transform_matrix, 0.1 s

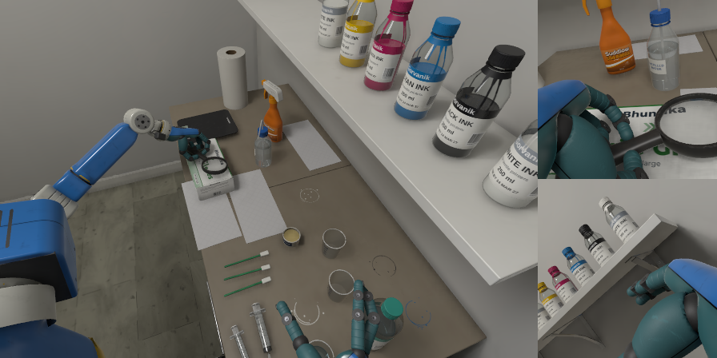R 503 9 1179, 21 98 6, 93 -21 30, 96, tips 15 -12 123, 21 106 124, 4 106 125. L 418 633 940, 25 -40 -88, -87 -49 -3, 5, tips 18 -32 106, 21 -59 109, 7 -45 62. Camera 377 -106 1612, 24 63 -74, 93 -36 0
right matrix: -0.308 0.929 0.206 0.503 0.008 -0.213 0.977 0.009 0.951 0.303 0.058 1.179; gripper: 0.096; thumb: 0.015 -0.012 0.123; index: 0.021 0.106 0.124; middle: 0.004 0.106 0.125
left matrix: 0.422 -0.871 0.252 0.418 -0.775 -0.491 -0.399 0.633 0.471 -0.027 -0.882 0.940; gripper: 0.005; thumb: 0.018 -0.032 0.106; index: 0.021 -0.059 0.109; middle: 0.007 -0.045 0.062

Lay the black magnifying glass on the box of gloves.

right matrix: -0.309 0.929 0.206 0.503 0.008 -0.214 0.977 0.008 0.951 0.304 0.059 1.179
left matrix: 0.422 -0.871 0.252 0.418 -0.774 -0.491 -0.399 0.633 0.471 -0.026 -0.882 0.941; thumb: 0.017 -0.030 0.106; index: 0.020 -0.060 0.109
